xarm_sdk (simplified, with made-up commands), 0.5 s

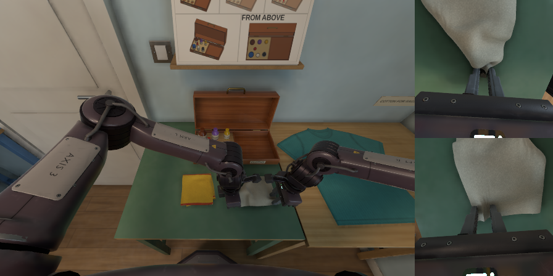R 364 -267 815, 1 14 -99, 100 0 1, 21. L 360 -97 813, 1 -14 -99, -100 -8 0, 14. Base. Head 0 48. Camera 132 -3 1434, 67 0 -74, 0 -100 0
right.set_servo_cartesian([364.1, -266.7, 814.9, 179.6, -8.0, 89.8])
right.set_gripper_position(166)
left.set_servo_cartesian([359.7, -97.5, 813.3, 180.0, -8.0, -85.4])
left.set_gripper_position(111)
base.move(0.0, 0.0, 0.0)
head.move(0.0, 48.0)

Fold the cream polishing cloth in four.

right.set_servo_cartesian([372.4, -267.4, 812.1, 180.0, -8.1, 89.7])
right.set_gripper_position(26)
left.set_servo_cartesian([360.0, -92.3, 810.7, 179.9, -8.0, -85.4])
left.set_gripper_position(57)
